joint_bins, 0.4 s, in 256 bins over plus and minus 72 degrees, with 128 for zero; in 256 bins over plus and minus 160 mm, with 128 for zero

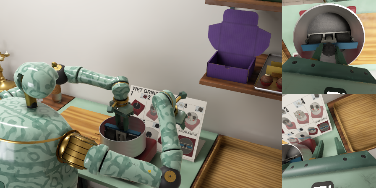R joints 58 63 -17 118 107 -124 -103, 529 -384 289, 57 -1 -82, -3 -100 -1, 36. L joints 117 -11 -101 68 -101 100 -143, 477 -119 213, -1 0 -100, 15 99 0, 38. Torso joints 253. Base. Camera -576 -970 1133, 71 50 -49, 57 -82 -2

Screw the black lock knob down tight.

128 128 128 128 128 128 128 83 130 127 126 127 131 126 84 0 128 128 128 128
